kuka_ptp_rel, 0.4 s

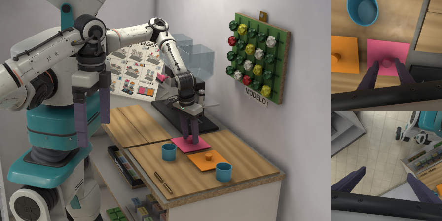R joints 153 74 -115 118 123 -113 47, 301 -345 381, 0 0 -100, 0 100 0, 128. L joints 96 62 -122 115 71 -68 113, 409 337 43, 10 14 -98, -82 57 0, 49. Torso joints 398. Base. Camera 752 -1325 908, -24 88 -40, 96 27 2

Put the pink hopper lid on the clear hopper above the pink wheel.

R: PTP_REL {A1 0.02, A2 -0.12, A3 0.03, A4 -0.16, A5 0.07, A6 -0.05, A7 -0.04}
L: PTP_REL {A1 0.01, A2 -0.08, A3 0.07, A4 -0.17, A5 0.38, A6 -0.10, A7 -0.04}
L: GRIP(8.7)
SET_torso({t1 -0.9})
